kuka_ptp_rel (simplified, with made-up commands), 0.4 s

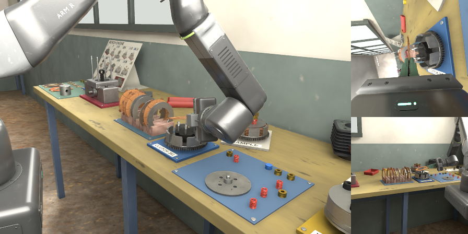R joints 9 61 79 78 79 -49, 577 120 107, 12 95 -27, -4 -27 -96, 2. Torso joints 472. Base. Camera 215 -562 360, 39 87 -31, 91 -41 2

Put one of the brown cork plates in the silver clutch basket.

PTP_REL {A1 -0.02, A2 0.79, A3 -0.22, A4 0.13, A5 -0.13, A6 -0.57}
GRIP(0.0)
